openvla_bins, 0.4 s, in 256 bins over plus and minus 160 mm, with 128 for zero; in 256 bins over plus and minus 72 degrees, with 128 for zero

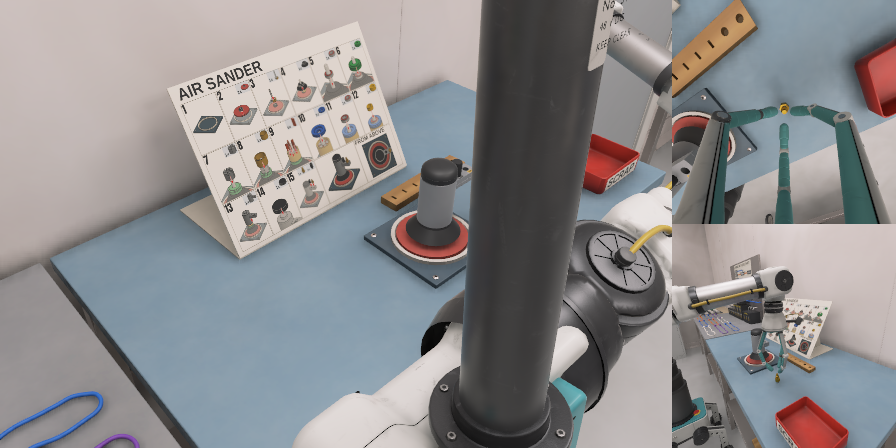R 329 -90 1143, 1 79 62, 94 20 -26, 23, tips 0 -18 200, 16 9 200, -15 9 200. Base. Camera 705, -1 -78 -62

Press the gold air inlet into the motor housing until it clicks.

128 141 138 128 128 128 32 128 130 128 128 128 128 129 127 128 128 128 128
